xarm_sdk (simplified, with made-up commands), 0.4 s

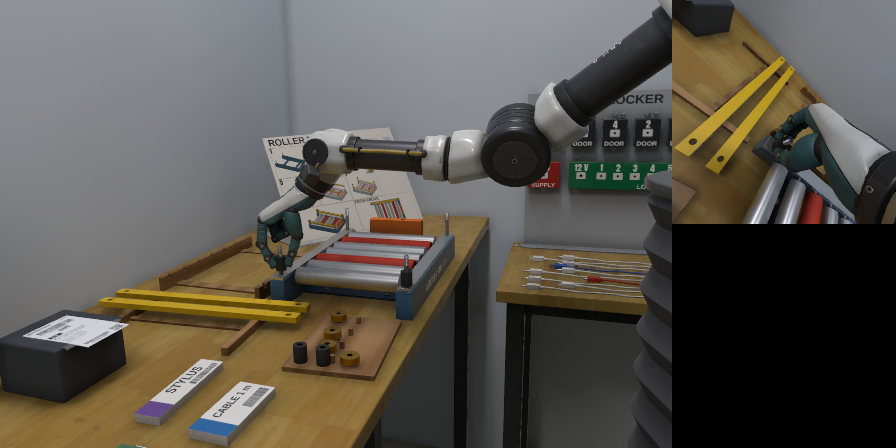R 590 -514 82, 0 0 -100, 98 -19 0, 10, tips 15 35 124, 24 61 125, 6 60 125, -10 43 56, -22 42 51. Base. Camera 459 504 380, 3 -97 -22, -100 -2 -4
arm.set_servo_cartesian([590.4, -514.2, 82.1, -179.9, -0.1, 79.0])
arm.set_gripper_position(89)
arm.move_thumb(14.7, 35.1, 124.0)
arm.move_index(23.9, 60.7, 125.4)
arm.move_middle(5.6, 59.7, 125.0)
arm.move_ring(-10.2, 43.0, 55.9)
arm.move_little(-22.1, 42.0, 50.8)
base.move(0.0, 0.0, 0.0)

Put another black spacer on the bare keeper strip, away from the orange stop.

arm.set_servo_cartesian([589.6, -514.9, 72.8, -179.9, 0.0, 79.0])
arm.set_gripper_position(0)
arm.move_thumb(16.1, 54.1, 117.0)
arm.move_index(21.4, 49.0, 121.8)
arm.move_middle(6.2, 52.6, 121.5)
arm.move_ring(-10.2, 42.8, 55.4)
arm.move_little(-21.7, 42.0, 50.7)
base.move(0.1, 0.1, 0.0)
